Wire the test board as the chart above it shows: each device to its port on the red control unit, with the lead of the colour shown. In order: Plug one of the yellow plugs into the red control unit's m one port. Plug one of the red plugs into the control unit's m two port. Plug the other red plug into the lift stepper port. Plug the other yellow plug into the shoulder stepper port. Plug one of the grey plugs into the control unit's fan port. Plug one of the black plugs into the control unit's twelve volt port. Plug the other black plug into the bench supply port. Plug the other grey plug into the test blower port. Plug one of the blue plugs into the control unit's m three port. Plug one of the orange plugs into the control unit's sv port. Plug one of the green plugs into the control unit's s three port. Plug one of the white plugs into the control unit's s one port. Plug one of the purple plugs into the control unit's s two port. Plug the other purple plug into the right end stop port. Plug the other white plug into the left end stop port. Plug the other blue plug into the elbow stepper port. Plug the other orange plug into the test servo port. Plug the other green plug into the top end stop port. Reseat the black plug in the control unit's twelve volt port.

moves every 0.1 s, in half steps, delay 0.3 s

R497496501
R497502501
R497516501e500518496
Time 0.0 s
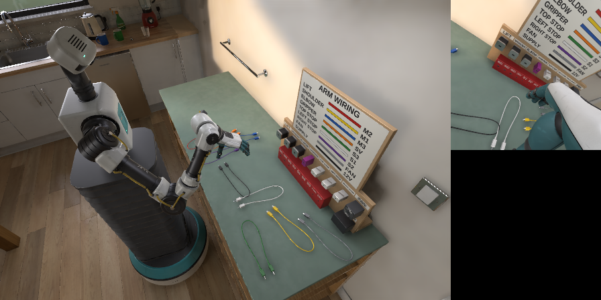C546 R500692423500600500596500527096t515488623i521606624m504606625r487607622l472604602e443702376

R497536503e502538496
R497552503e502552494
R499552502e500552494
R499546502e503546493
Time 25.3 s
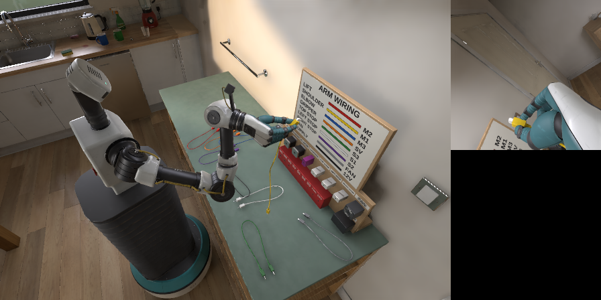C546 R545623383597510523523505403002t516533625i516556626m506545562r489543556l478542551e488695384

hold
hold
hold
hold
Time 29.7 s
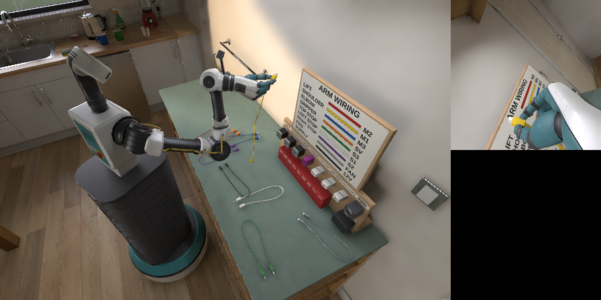C546 R539623447589510545545505411002t518534625i517556626m506545562r489543556l478542551e483695434

hold
hold
R487496499501504498500
R477496499500510496500
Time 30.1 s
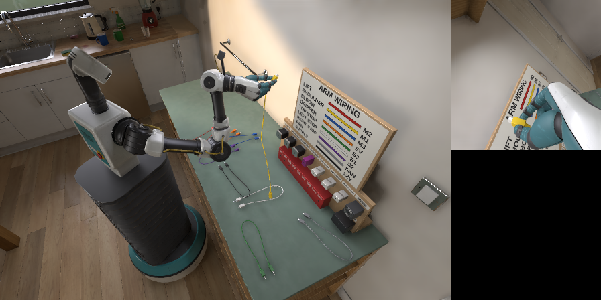C546 R539623446589510545545506411002t518534625i517556626m506545562r489543556l478542551e483695434

R458496502499520491500
R442496504498530488500t500515495
R427498504499538487500t500516494i502484494
R419500501500542485500t501520493i503481492
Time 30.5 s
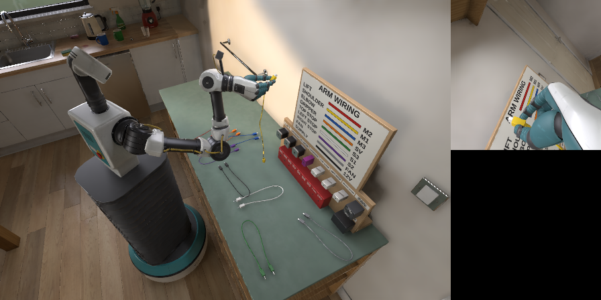C546 R537623446591509541540505409002t518534625i517556626m506545562r489543556l478542551e480697441

R415500501499546482500t502522491i504478490
R409500499497550481500t502525490i504475488
R406500502498552480500t503528488i504472486
R402500500498554480500t503530486i506470484
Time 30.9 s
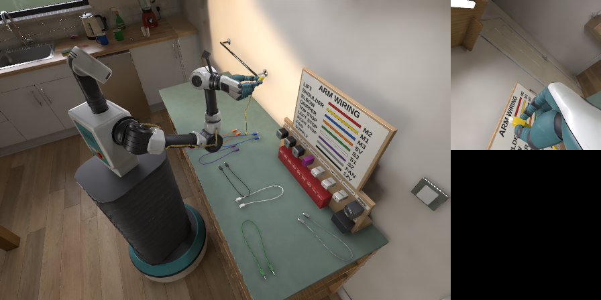C546 R522623446599500515515501401001t517534624i517556626m506545562r489543556l478542551e468702459

R404500501498554480500
R404500501498554480500
R404500501499554478500
R405502499499554478500
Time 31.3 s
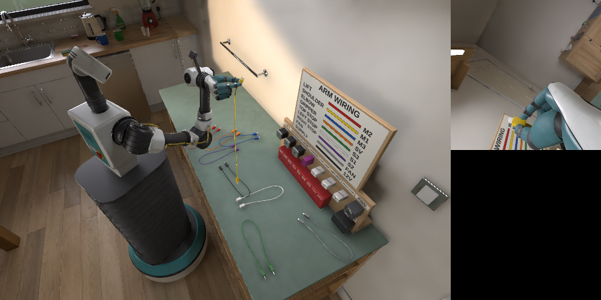C546 R503623445597487479478499402001t517535624i516556626m506545562r489543556l478542551e456708467

R414506498498550480500
R427514498497544481500
R451530497497532486500
R476546496499520493500
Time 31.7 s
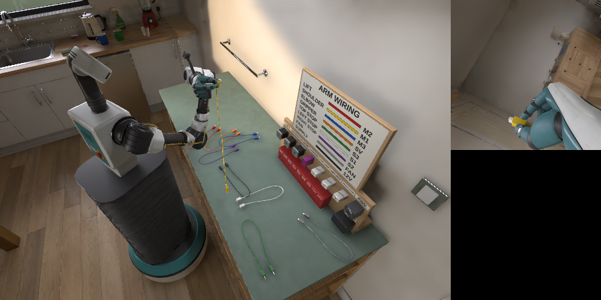C546 R484623444580474446444504417001t517535624i516556626m506545562r489543556l478542551e452711468

R494558498
R505564498501504498500t502526489i506473487
R510566498t502528487i506471485
R510568498t502529487i506469484
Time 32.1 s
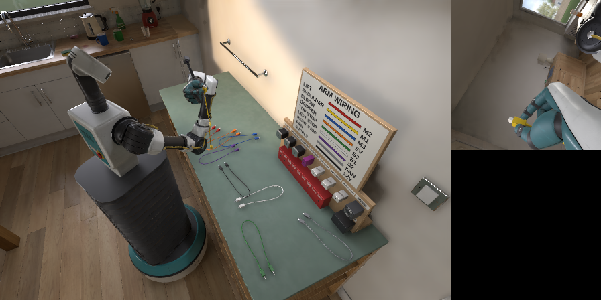C546 R476632444565467431429507430001t517535624i516556626m506545562r489543556l478542551e452717461

R514568497500498500500
R520564498500496504500
R536556496498486510500
R556550495495476517500
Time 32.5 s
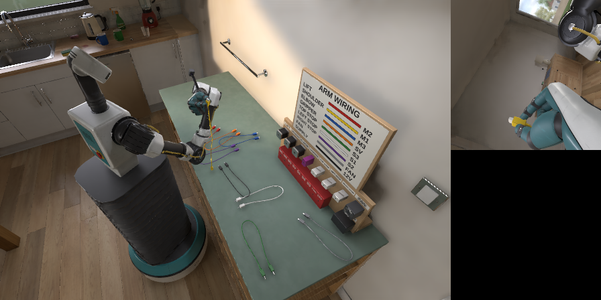C546 R478645443565467431429507430001t517535624i516556626m506545562r489543556l478542551e448725451

R580544497494464526500
R597540497493456532500
R606544501493450536500
R604548505495448537500
